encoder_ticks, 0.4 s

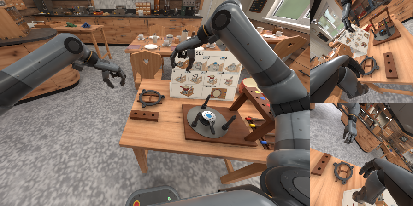R joints 56 66 -20 108 91 -85 -3, 582 -199 1056, 7 -1 -100, 62 79 3, 52, tips 17 13 123, 27 81 125, 6 81 124, -13 40 67. L joints 65 65 -42 104 104 -71 -20, 587 121 979, 2 -3 -100, -33 94 -3, 30, tips 17 -24 123, 26 -70 124, 6 -70 125, -13 -41 66. Torso joints 529. Base. Camera 131 -11 1285, 70 -9 -71, -13 -99 0
2680,2793,1823,3279,3082,1083,2012,52,17,13,123,27,81,125,6,81,124,-13,40,67,2787,2783,1567,3226,3227,1238,1823,30,17,-24,123,26,-70,124,6,-70,125,-13,-41,66,529,0,0,2048

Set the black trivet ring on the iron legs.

2683,2791,1820,3278,3080,1083,2013,51,17,13,123,27,81,124,6,81,124,-13,40,66,2784,2787,1570,3228,3229,1239,1820,30,17,-24,123,25,-70,124,6,-70,125,-13,-41,66,529,0,0,1971
